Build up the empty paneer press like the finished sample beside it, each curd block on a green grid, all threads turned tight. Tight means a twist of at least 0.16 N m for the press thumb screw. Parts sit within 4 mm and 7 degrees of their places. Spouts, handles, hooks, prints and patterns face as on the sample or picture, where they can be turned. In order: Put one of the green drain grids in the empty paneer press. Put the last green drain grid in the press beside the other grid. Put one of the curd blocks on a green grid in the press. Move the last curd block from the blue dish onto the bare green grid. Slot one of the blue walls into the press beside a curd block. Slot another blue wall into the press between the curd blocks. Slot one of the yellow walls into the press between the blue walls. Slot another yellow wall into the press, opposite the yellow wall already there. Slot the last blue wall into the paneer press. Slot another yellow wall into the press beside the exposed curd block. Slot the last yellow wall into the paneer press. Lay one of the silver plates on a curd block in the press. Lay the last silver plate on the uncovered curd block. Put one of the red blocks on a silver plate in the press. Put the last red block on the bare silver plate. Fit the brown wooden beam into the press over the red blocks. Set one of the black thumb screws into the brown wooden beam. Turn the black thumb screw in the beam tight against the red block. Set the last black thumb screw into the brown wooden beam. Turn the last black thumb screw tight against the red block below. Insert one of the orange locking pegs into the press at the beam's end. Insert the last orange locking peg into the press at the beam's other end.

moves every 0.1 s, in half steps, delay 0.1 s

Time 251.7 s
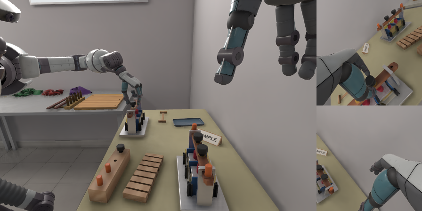C519 R539507314501600500593499536119t521486652i530630654m506630655e415477253 L464571479500600499403500523024t522473653i522411655m509445593e356524565

L499500497503402499500
L499498497503394499500t499498500i500503500e599498461
L501498498503388499500t500495500i501506500
L500498500504392500500t500492500i501509500e619502438
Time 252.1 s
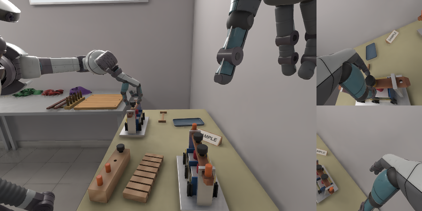C519 R539508314501600500593499536119t521486652i530630654m506630655e415477253 L464571479500600498409499458024t522472653i522412655m509445593e369525561

L501500498503426502500t500490500i501510500
L501498498503466502500t500502500i500503500
Lt502496499i501505499m500501499
Lt503490497i501509497m500501496
